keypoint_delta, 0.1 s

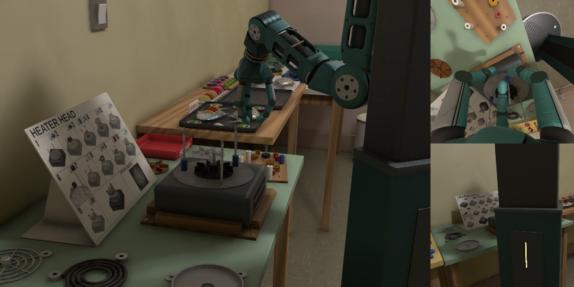R 98 316 1240, -1 100 -1, 27 0 -96, 24, tips 0 -21 152, 17 10 152, -18 10 153. Base. Camera 517, 0 30 95, 100 -1 0

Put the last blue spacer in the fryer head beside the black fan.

R518520533509500507496500496t500501500i500500500m500500500 B500500500
